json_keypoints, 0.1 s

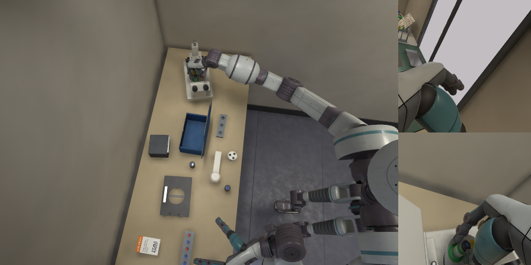R 775 -792 114, 0 0 -100, 85 -53 0, 0, tips 6 43 153, 39 67 154, 9 56 87. L 690 180 578, 78 -42 -47, -47 -88 1, 119, tips 21 14 152, 30 -130 154, 6 -130 154. Base. Camera 709 177 1518, 2 -38 -92, -100 -2 -2
{"right": {"points": [774.7, -791.9, 233.6, 766.3, -786.2, 113.7, 783.2, -796.9, 113.6], "thumb": [6.1, 43.4, 153.1], "index": [39.0, 67.3, 154.1], "middle": [9.0, 56.0, 86.8]}, "left": {"points": [596.3, 230.8, 634.0, 656.8, 118.7, 579.2, 722.4, 241.2, 577.1], "thumb": [21.4, 13.6, 151.9], "index": [29.9, -129.7, 153.6], "middle": [5.8, -130.2, 154.5]}, "base": [0.0, 0.0, 0.000]}

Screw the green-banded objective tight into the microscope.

{"right": {"points": [775.2, -792.0, 233.6, 766.7, -786.2, 113.6, 784.0, -797.0, 113.6], "thumb": [15.1, 49.4, 152.1], "index": [34.0, 61.3, 152.1], "middle": [9.0, 56.0, 86.0]}, "left": {"points": [596.4, 230.7, 634.0, 656.8, 118.6, 579.2, 722.4, 241.2, 577.1]}}
